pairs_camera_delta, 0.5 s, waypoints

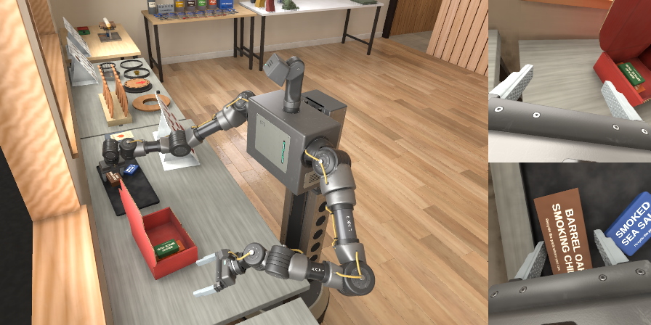R -653 66 1806, -22 61 76, 81 -33 49, 75. L -145 373 1171, -90 38 23, -4 -57 82, 110. Base. Camera 1125, 3 -82 -57

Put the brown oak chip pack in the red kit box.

R: position x=+0 y=+1 z=+0 rotation rx=-0.1 ry=-0.1 rz=+0.1 grip=-39 | L: position x=+0 y=+0 z=+0 | base forward=+0 left=+0 turn_left=+0.0
